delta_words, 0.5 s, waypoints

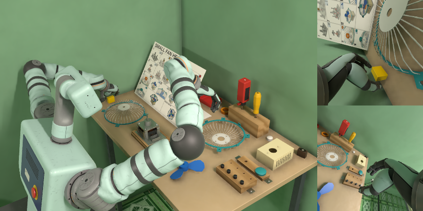R 127 695 1052, 0 100 0, 98 0 21, 44, tips 13 11 105, 20 67 106, 5 67 105. L -299 970 1635, -30 84 46, -84 0 -54, 33, tips 12 -8 104, 12 -70 106, 5 -36 62. Base. Camera 1006, -3 54 84, 100 5 0

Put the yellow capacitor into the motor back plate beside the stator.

R right 0 tipaway 0t500500500i500500500m500500500 L down 10 close 6t500493500i500505500m500500500 B500500500
